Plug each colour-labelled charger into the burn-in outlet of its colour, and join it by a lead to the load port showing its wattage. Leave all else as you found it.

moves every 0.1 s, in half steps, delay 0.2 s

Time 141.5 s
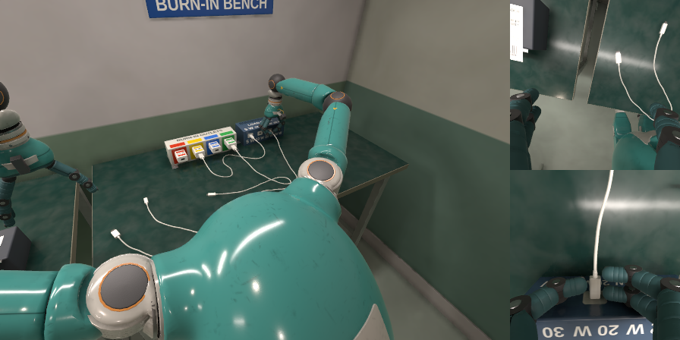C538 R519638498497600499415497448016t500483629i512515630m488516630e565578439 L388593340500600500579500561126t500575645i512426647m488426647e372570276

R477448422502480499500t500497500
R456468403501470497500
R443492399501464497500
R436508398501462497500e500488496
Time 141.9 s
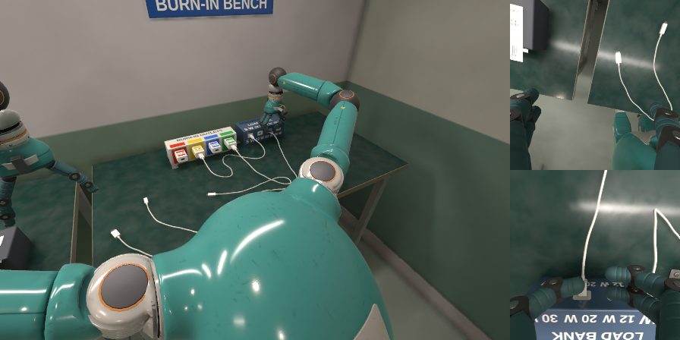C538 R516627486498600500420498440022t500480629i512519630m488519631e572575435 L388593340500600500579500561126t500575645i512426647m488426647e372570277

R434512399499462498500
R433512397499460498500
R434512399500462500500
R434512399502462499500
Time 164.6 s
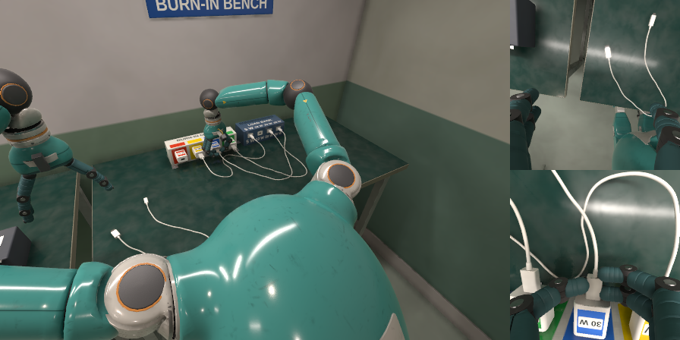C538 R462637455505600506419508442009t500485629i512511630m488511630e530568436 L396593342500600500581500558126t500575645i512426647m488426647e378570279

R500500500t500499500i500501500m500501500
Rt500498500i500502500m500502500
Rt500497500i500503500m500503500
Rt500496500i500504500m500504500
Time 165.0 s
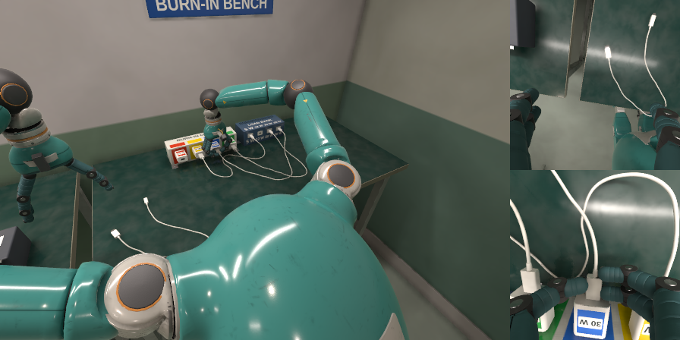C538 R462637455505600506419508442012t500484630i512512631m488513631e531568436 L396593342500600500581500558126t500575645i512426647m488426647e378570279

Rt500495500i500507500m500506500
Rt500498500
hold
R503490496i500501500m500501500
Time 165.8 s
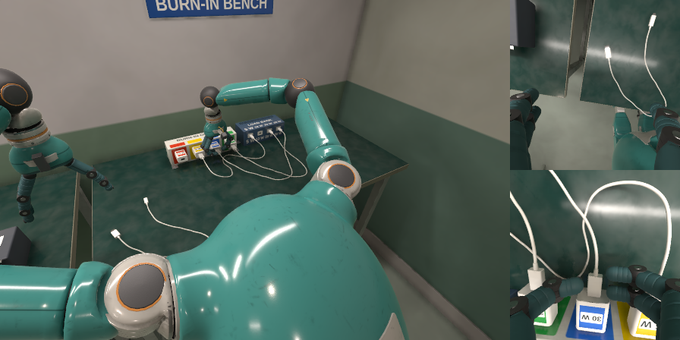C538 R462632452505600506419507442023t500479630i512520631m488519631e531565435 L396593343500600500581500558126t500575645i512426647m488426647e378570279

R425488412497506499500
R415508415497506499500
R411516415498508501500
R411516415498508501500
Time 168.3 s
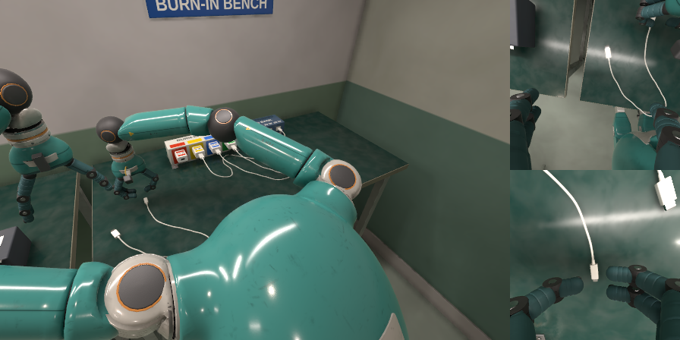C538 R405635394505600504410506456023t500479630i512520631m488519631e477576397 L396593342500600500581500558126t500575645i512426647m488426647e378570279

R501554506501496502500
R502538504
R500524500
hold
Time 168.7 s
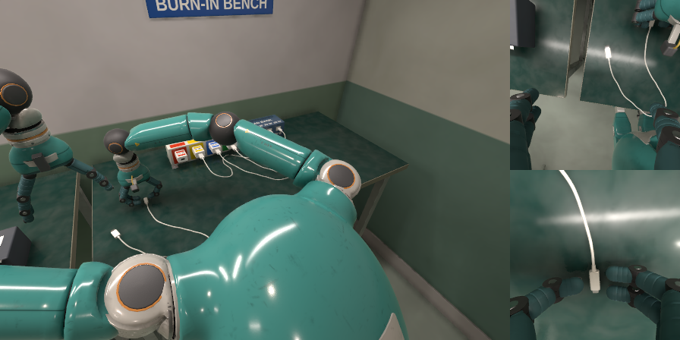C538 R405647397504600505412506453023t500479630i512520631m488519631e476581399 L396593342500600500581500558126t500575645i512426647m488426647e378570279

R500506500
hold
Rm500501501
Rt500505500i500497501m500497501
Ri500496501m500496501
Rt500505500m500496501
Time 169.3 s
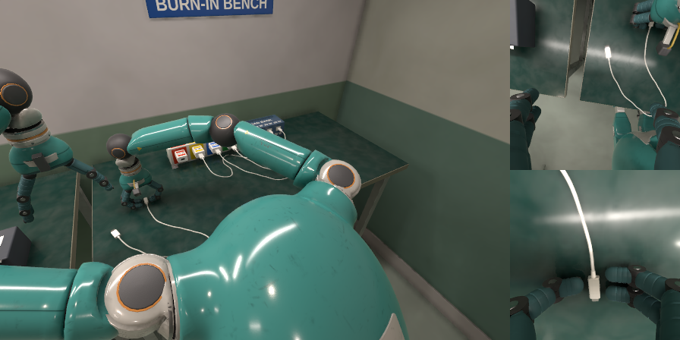C538 R405649397503600505412505453022t500479630i512519630m488518630e476581399 L396593342500600500581500558126t500575645i512426647m488426647e378570279

Rt500504500i500496501m500496501
Ri500496501m500495501
Rt500503500i500496501
Rt500503499i500496500m500495500
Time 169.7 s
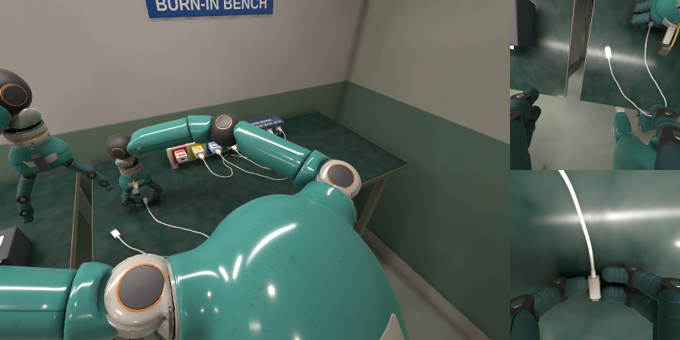C538 R404648397503600505412505453012t500486630i512514630m488514630e476581399 L396593342500600500581500558126t500575645i512426647m488426647e378570279

Rt500499499i500495500m500501500
Rm500501500
Rt500500499i500501500m500499500
Rt500507497i500498499m500495498
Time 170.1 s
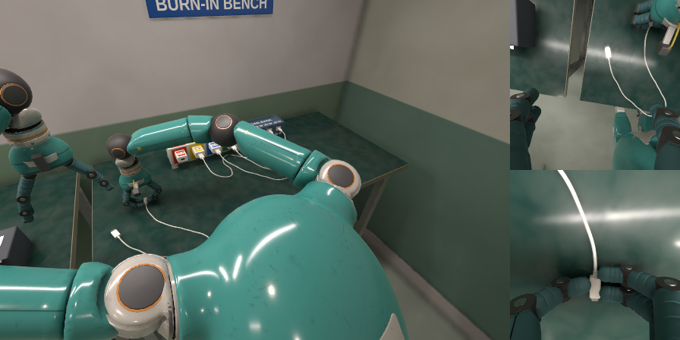C538 R405648397503600505412505453008t500486629i512510630m488512630e476581399 L396593342500600500581500558126t500575645i512426647m488426647e378570279

Rt500512494i500494497m500491496
R501502502t500514492i500491495m500489495
R501488502i500490495m500489495
R504466503t500513491m500488494
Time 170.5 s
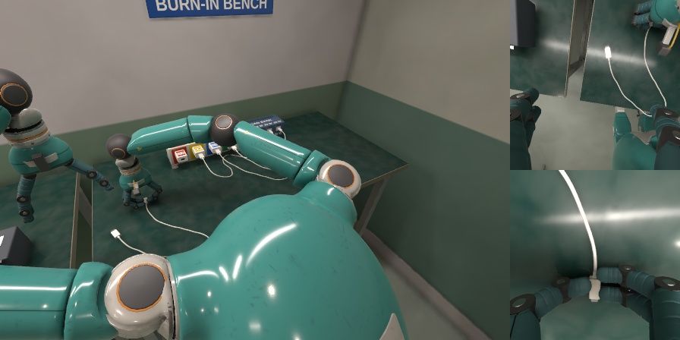C538 R405649397503600505412505453005t500488629i512509629m488511629e476581399 L396593342500600500581500558126t500575645i512426647m488426647e378570279

R513428512i500490495
R531404522t500514491m500487494
R560420544498498501500e562430552
R585454563
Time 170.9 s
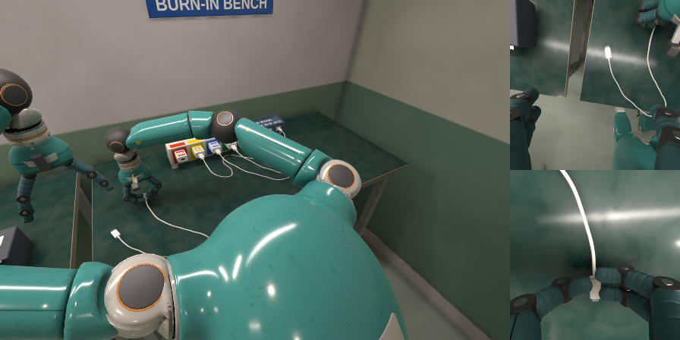C538 R407638398503600505412505453004t500489629i512508629m488511630e480573402 L396593342500600500581500558126t500575645i512426647m488426647e378570279

R600480575498498501500
R603494576
R605498575498498501500
R605500575
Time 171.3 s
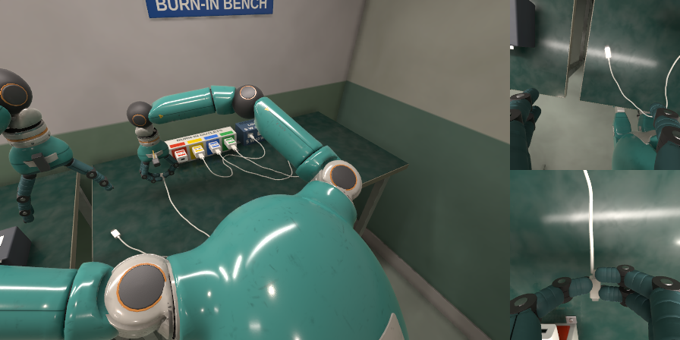C538 R425629412502600504412504452004t500489629i512508630m488511631e500563419 L396593343500600500581500558126t500575645i512426647m488426647e378570279

R603500576498500501500
R603500576498500501500
R603498576
R603498576500498500500
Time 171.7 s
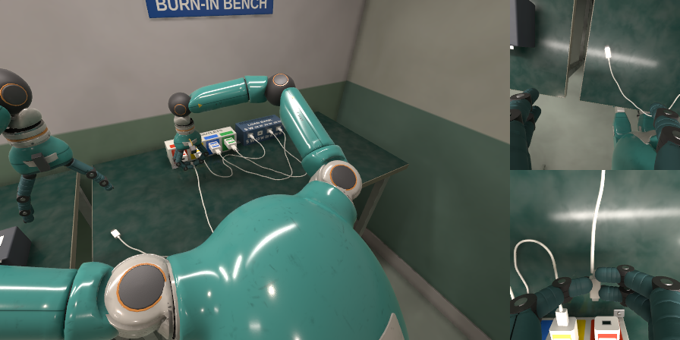C538 R448630428501600502413502452004t500489629i512508630m488511631e524562431 L396593342500600500581500558126t500575645i512426647m488426647e378570279

R602500579498498501500e601508519
R604500578e599508511
R603498576e594512505
R603500576500498500500e588518501
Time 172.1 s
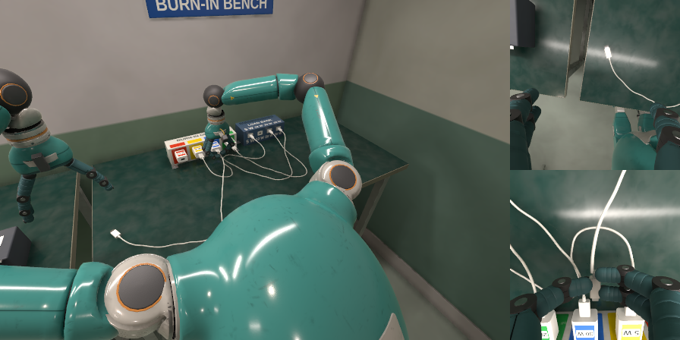C538 R470630444500600501413500450004t500489629i512508630m488511631e546563435 L396593342500600500581500558126t500575645i512426647m488426647e378570279

R601500577e583520497
R601500577498500501500e576516491
R602500579
R595504582500498500500
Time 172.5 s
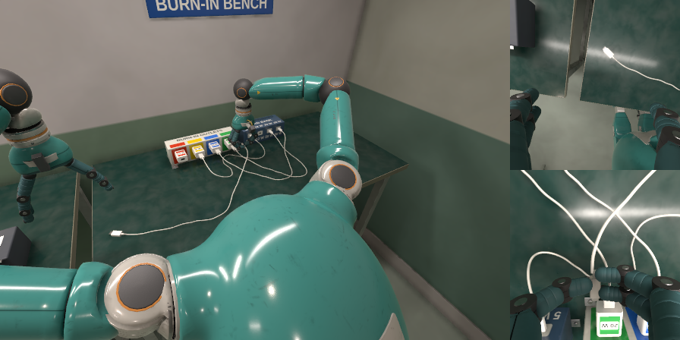C538 R493630460499600500414499450004t500489629i512508630m488511631e565567435 L396593342500600500581500558126t500575645i512426647m488426647e378570279

R572522591500498500500
R542538593
R512540572
R491530545500500500500
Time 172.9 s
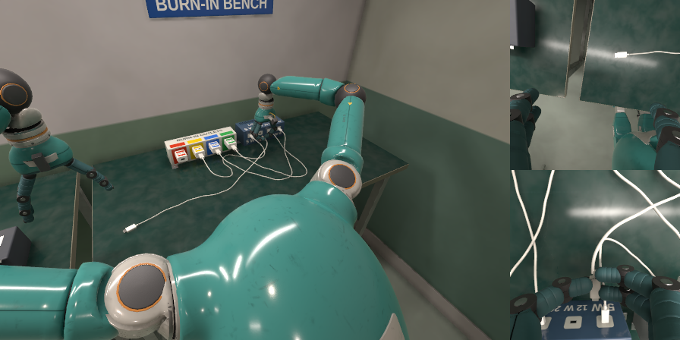C538 R511633478498600498414497449004t500489629i512508630m488511631e570572435 L396593342500600500581500558126t500575645i512426647m488426647e378570279

R487516520
hold
hold
hold
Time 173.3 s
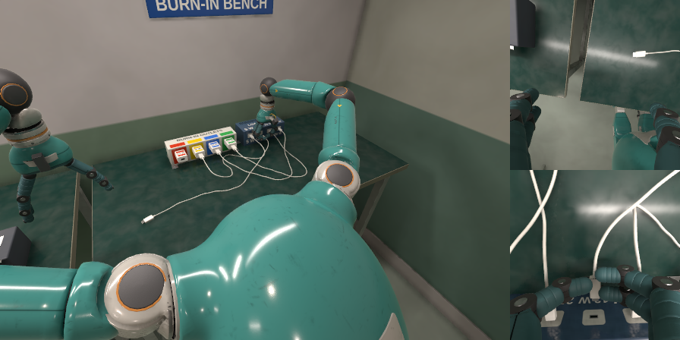C538 R510638487498600498414497449004t500489629i512508630m488511631e565574437 L396593342500600500581500558126t500575645i512426647m488426647e378570279

R496498509
R492496520503500501500
R491498522
R494498519
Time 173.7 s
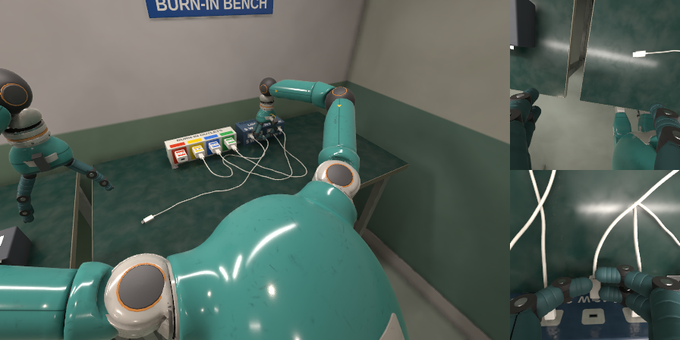C538 R510638488498600498414498449004t500489629i512508630m488511631e564574437 L396593342500600500581500558126t500575645i512426647m488426647e378570279

R495500512
R494500510
R495500512
R492500515
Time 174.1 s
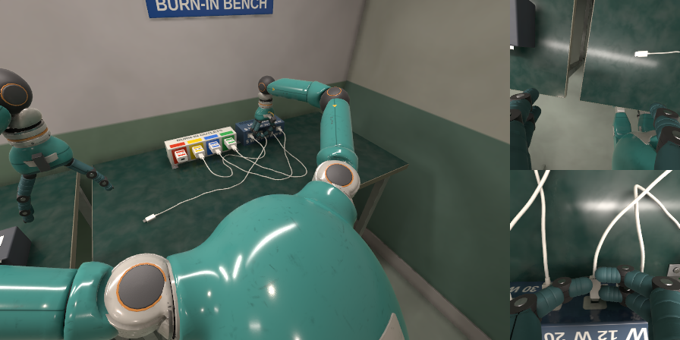C538 R508637491498600499414498449004t500489629i512508630m488511631e561575438 L396593342500600500581500558126t500575645i512426647m488426647e378570279

R493500513501502502500
R494500510
hold
hold
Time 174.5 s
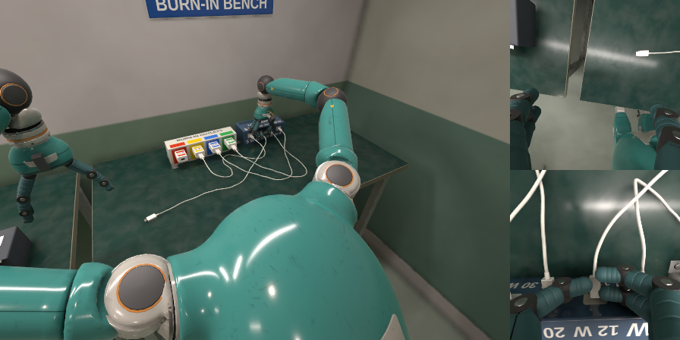C538 R508637493498600499414498450004t500489629i512508630m488511631e559575439 L396593342500600500581500558126t500575645i512426647m488426647e378570279

R493500513
R490500516
R490500516
hold
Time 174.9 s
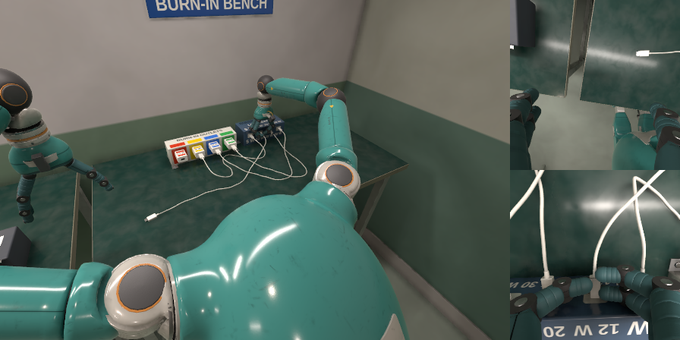C538 R508637493498600499414498450004t500489630i512508630m488511631e558575439 L397593342500600500581500558126t500575645i512426647m488426647e378570279

R495500512
R496500504
R497500504
hold
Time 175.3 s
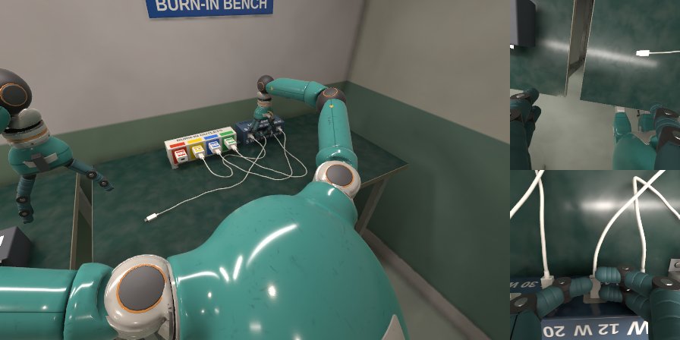C538 R508637493498600499414498449004t500489630i512508630m488511631e559575439 L396593342500600500581500558126t500575645i512426647m488426647e378570279

hold
R498500501
R501500497i500489494m500487493
Rt500510493i500493496m500491495
R500500500t500502498i500501499m500498498
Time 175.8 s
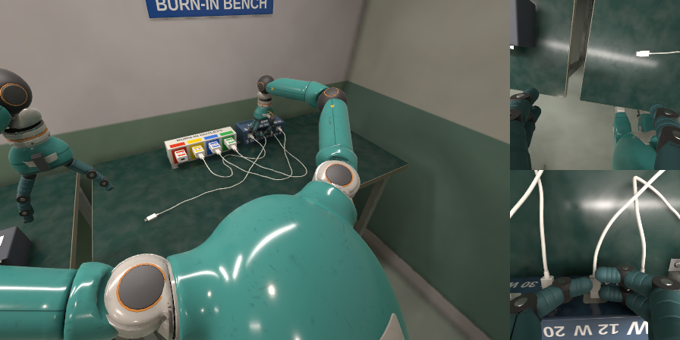C538 R508637493497600500414498449004t500489630i512508630m488511631e559575439 L396593342500600500581500558126t500575645i512426647m488426647e378570279

Rt500496500i500507501m500504500
Rt500495500i500507501m500505500
Rt500495500i500507501
Ri500503500
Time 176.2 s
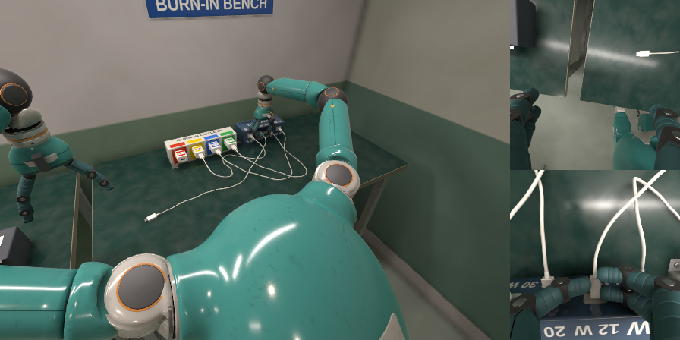C538 R508637493497600500414497450011t500485629i512513630m488514631e560575439 L396593342500600500581500558126t500575645i512426647m488426647e378570279

R501496497t500499500i500501500
R504480491t500501500
R504460480500496500500t500497500i500504500m500504500e511474490
R486448449500486500500t500494500i500506500m500506500e519466484
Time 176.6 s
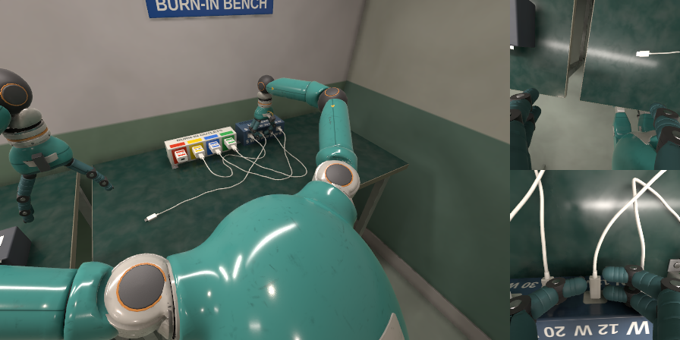C538 R508636492497600499414497450016t500483629i512516630m488516631e561574438 L396593343500600500581500558126t500575645i512426647m488426647e378570279

R463446418500474500500e520472486
R442468402502466499500e504478491
R428494400499460498500
R419508400499458498500
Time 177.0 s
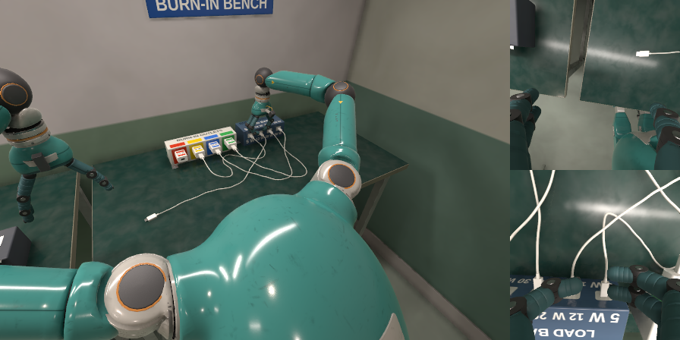C538 R501626477497600500423498436027t500478629i512521631m488521631e564568435 L396593342500600500581500558126t500575645i512426647m488426647e378570279

R416508399499456498500
R419510400498456501500
R419510400498458501500
R418510398498458501500e430486499
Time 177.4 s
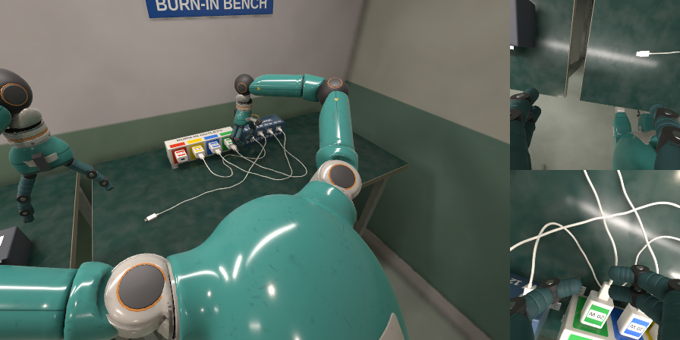C538 R483628456499600499448499415027t500477629i512522631m488522631e555566436 L396593342500600500581500558126t500575645i512426647m488426647e378570279

R418508398500458500500e426484495
R419508400500458500500e415488491
R419510400498458501500
R419510400498456501500
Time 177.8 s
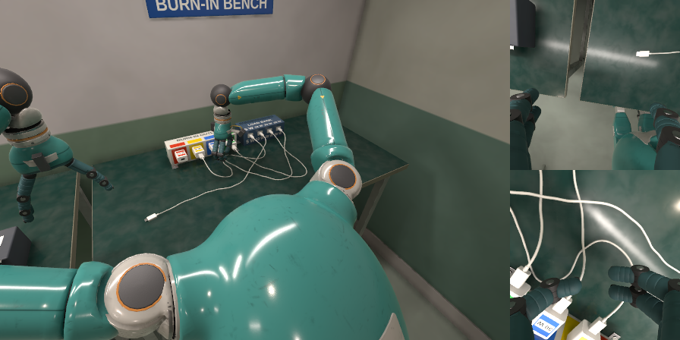C538 R465630434500600499477499403028t500477629i512522631m488522631e539564435 L396593342500600500581500558126t500575645i512426647m488426647e378570279

R419510400500456500500
R419510400500458500500
R419510400500458500500
R417508401498458501500e403504452
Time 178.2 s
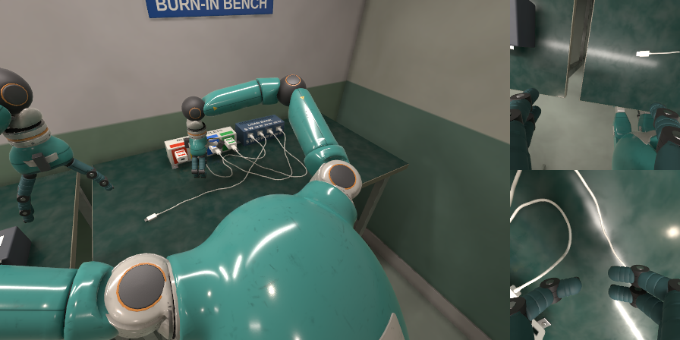C538 R447632413501600499509499400028t500477629i512522631m488522631e518564430 L396593342500600500581500558126t500575645i512426647m488426647e378570279

R417508401498458501500
R417508401501458502500
R422510402501458502500
R437508424499468503500
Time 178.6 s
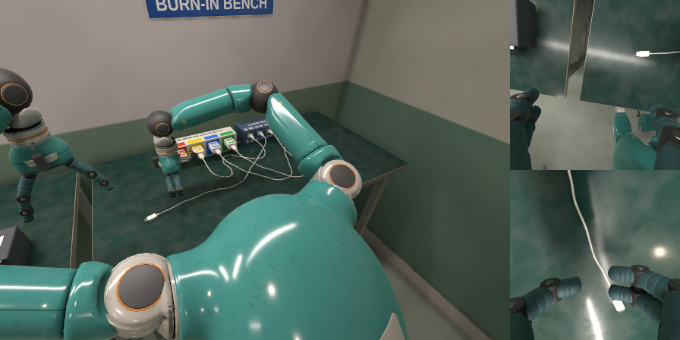C538 R429634391502600499539499408028t500477629i512522631m488522631e497566418 L396593342500600500581500558126t500575645i512426647m488426647e378570279

R456506448498478501500
R479502475500488500500
R494500492
hold
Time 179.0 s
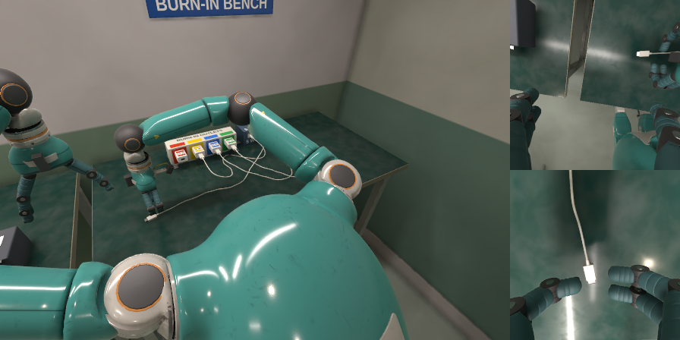C538 R419635379502600500556499417028t500477629i512522631m488522631e486570408 L396593342500600500581500558126t500575645i512426647m488426647e378570279

hold
R493526504501490502500
R487550506502482504500
R487560506501484502500
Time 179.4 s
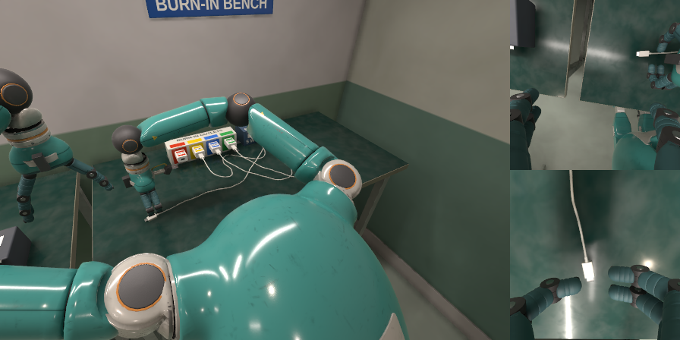C538 R418637379501600500558500419028t500477629i512522631m488522631e486570408 L396593342500600500581500558126t500575645i512426647m488426647e378570279

R493554504501490502500
R496540500
R500524500
R500512500
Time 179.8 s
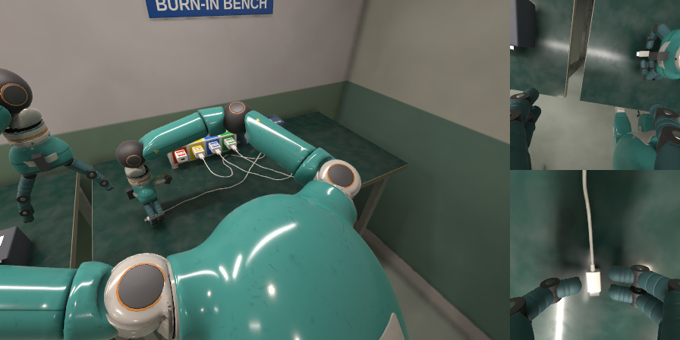C538 R417648380500600501565501424028t500477629i512522631m488522631e484577409 L396593342500600500581500558126t500575645i512426647m488426647e378570279

hold
hold
Rt500507500i500495500m500495500
hold
Rm500495500
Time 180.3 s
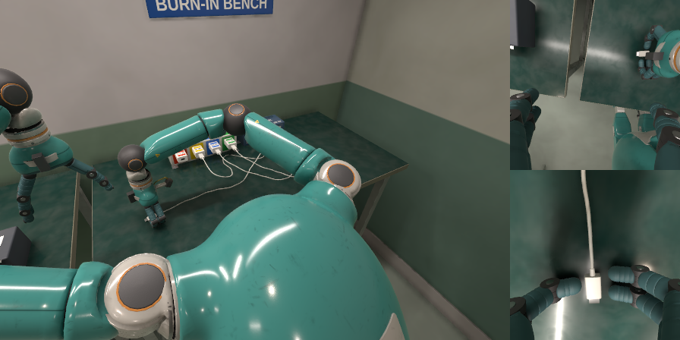C538 R417649380500600501565501424025t500479629i512521630m488521631e483577409 L396593342500600500581500558126t500575645i512426647m488426647e378570279

Ri500495500m500495500
Rt500502500m500495500
Ri500496500m500495500
Rt500500499i500499499m500499499
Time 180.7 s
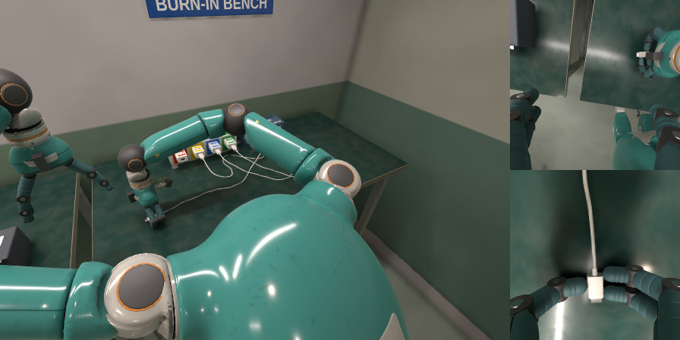C538 R416649380500600501565501424014t500484629i512515630m488515631e483577409 L396593342500600500581500558126t500575645i512426647m488426647e378570279

Rt500506496i500495497m500495497
Rt500511493i500491495m500491495
Rt500512493i500490495m500490495
R500492500t500512493i500489495m500489495
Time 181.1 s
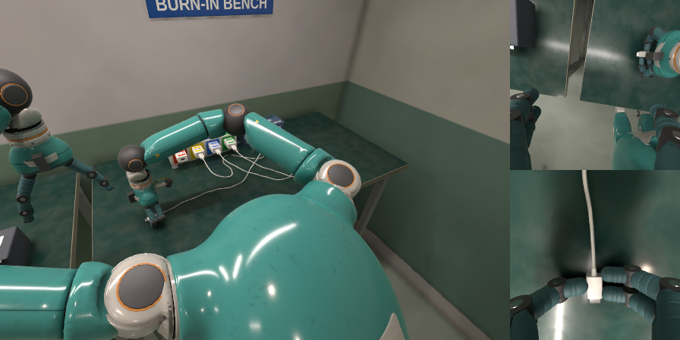C538 R417649380500600501565501424011t500485628i512514629m488513630e483578409 L396593342500600500581500558126t500575645i512426647m488426647e378570279

R500476500t500513493
R503446510502510499500m500489495
R512414525502528499500
R521412543500550500500
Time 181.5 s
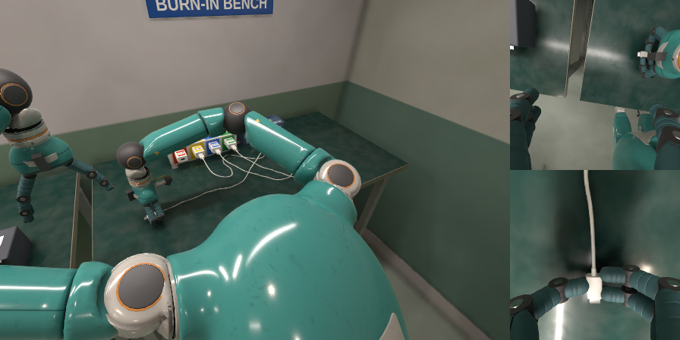C538 R417644381500600502563501422011t500485629i512513630m488513630e484575409 L396593342500600500581500558126t500575645i512426647m488426647e378570279

R532442560500570500500
R537474571499584498500e548464530
R537490573499588498500e546474529
R537496573501588497500e544484530
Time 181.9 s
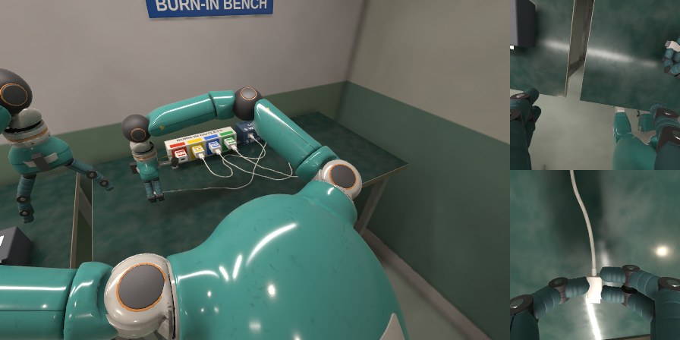C538 R423631393500600501519501402011t500485629i512513630m488513630e494565414 L396593343500600500581500558126t500575645i512426647m488426647e378570279

R538500572501588497500e543486528
R537502575499588498500e544484525
R535504579499588498500
R527512585501584497500
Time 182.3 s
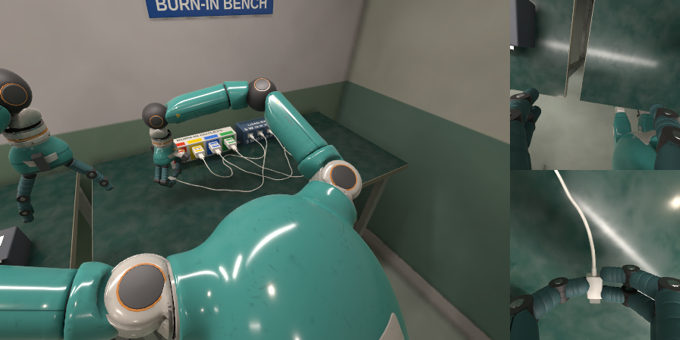C538 R431630408501600501455501411011t500485629i512513630m488513630e503562420 L396593342500600500581500558126t500575645i512426647m488426647e378570279

R512526597501578497500
R498532590500556500500
R489528563500526500500
R487520533
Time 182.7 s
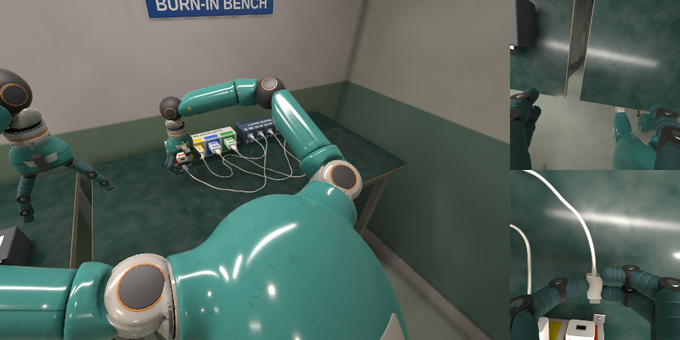C538 R435635428502600500415502447011t500485629i512513630m488513630e507564424 L396593343500600500581500558126t500575645i512426647m488426647e378570279

R492510511502500499500
hold
hold
R496496509
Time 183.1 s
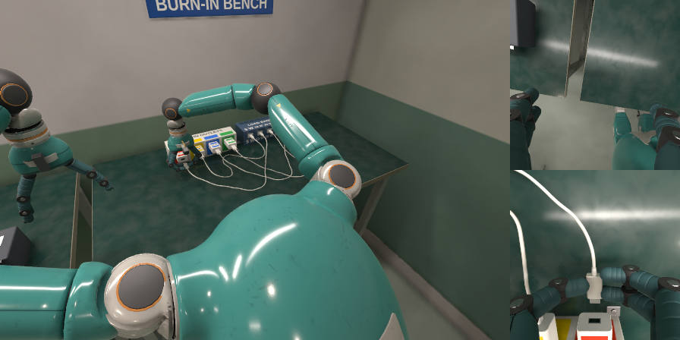C538 R433637432502600500414502450011t500485629i512513630m488513630e505567425 L396593342500600500581500558126t500575645i512426647m488426647e378570279

R491494518502498499500
R491494518501498497500
R492494515
R495496512501500497500
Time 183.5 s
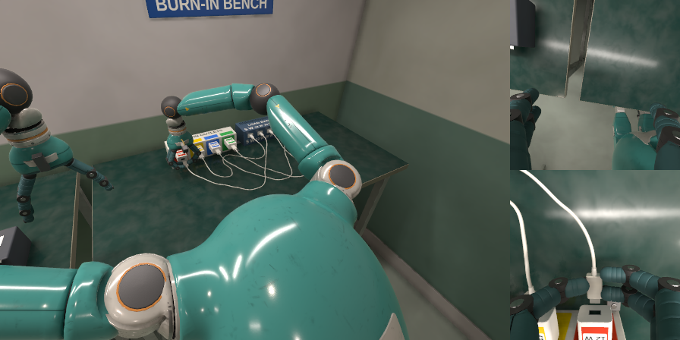C538 R432636435503600501414503449011t500485629i512513630m488513630e503568424 L396593342500600500581500558126t500575645i512426647m488426647e378570279

R495500512
R493502513
R493502513
R496500509
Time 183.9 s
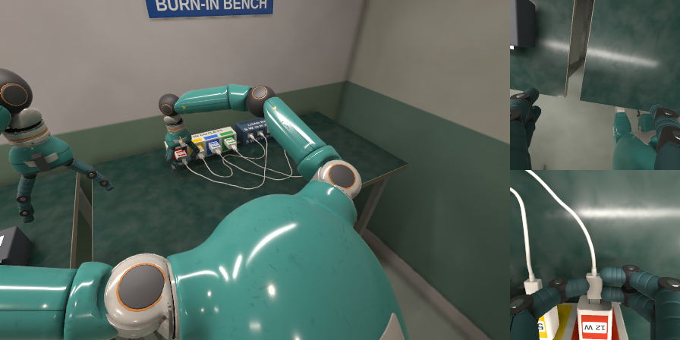C538 R431636437505600501414505449010t500485629i512513630m488513630e501570423 L396593342500600500581500558126t500575645i512426647m488426647e378570279

hold
hold
R495498512
R493498517
R490500521
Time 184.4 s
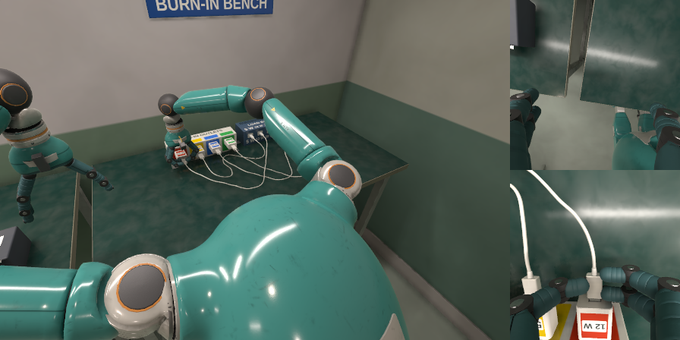C538 R431636438505600501414505449010t500485629i512513630m488513630e500570423 L396593342500600500581500558126t500575645i512426647m488426647e378570279

R489500519
R491498518
hold
R496498511
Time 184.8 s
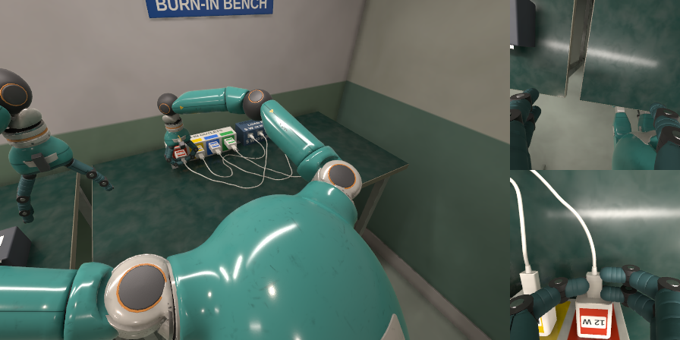C538 R430636439505600501415505448011t500485629i512513630m488512630e498572422 L397593342500600500581500558126t500575645i512426647m488426647e378570279

R501498502
R503498501
hold
hold
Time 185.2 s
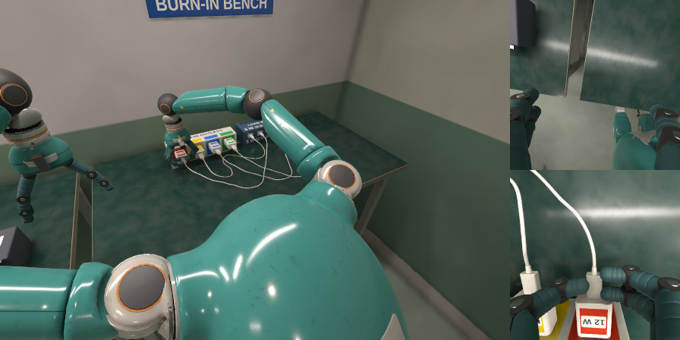C538 R430636439505600502414505449010t500485629i512513630m488512630e500571422 L396593342500600500581500558126t500575645i512426647m488426647e378570279

R500498500
R502500499t500510494i500491496m500491496
Rt500503498i500497499m500497499
R500500500t500499500i500501500m500501500
Rt500498500i500502500m500502500
